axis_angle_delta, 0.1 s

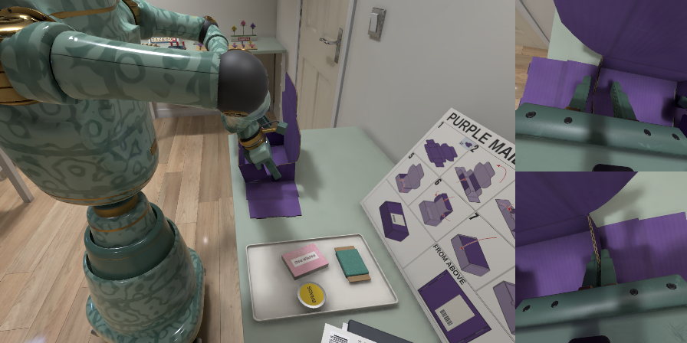R 484 -29 32, 48 -1 -88, -2 -100 0, 3. L 486 178 84, 60 -4 -80, -6 -100 0, 34. Base. Camera 374 -680 505, 7 81 -58, 100 -9 -1

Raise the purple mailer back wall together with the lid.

right position: 0.0 0.0 -0.1; rotation: -0.70 0.09 0.70 0.1; gripper: 0.5
left position: -0.3 0.2 -3.3; rotation: -0.07 -1.00 0.00 6.3
